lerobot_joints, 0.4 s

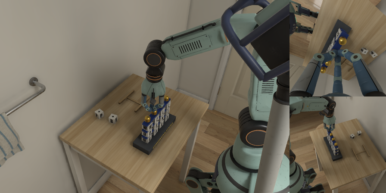R joints -12 -6 113 -3 61 21, 353 68 204, 1 0 -100, 99 -14 1, 0, tips 0 -7 147, 6 4 147, -6 4 148. Torso joints 152. Base. Camera 101 727 880, 30 -69 -66, -91 -42 3
{"j1.pos": -11.6, "j2.pos": -5.7, "j3.pos": 113.0, "j4.pos": -2.9, "j5.pos": 61.3, "j6.pos": 20.9, "grip.pos": 0, "thumb_x.pos": 0.0, "thumb_y.pos": -6.9, "thumb_z.pos": 147.3, "index_x.pos": 6.3, "index_y.pos": 3.6, "index_z.pos": 147.4, "middle_x.pos": -5.8, "middle_y.pos": 3.5, "middle_z.pos": 147.8, "t1.pos": 151.9, "forward.pos": 0.0, "left.pos": 0.0, "turn_left.pos": 0.0}

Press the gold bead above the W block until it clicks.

{"j1.pos": -15.8, "j2.pos": -3.6, "j3.pos": 112.2, "j4.pos": -3.7, "j5.pos": 60.3, "j6.pos": 25.4, "grip.pos": 0, "thumb_x.pos": 0.0, "thumb_y.pos": 1.4, "thumb_z.pos": 143.2, "index_x.pos": -3.8, "index_y.pos": -2.4, "index_z.pos": 141.5, "middle_x.pos": 4.8, "middle_y.pos": -2.5, "middle_z.pos": 141.3, "t1.pos": 152.0, "forward.pos": 0.0, "left.pos": -0.1, "turn_left.pos": 0.0}
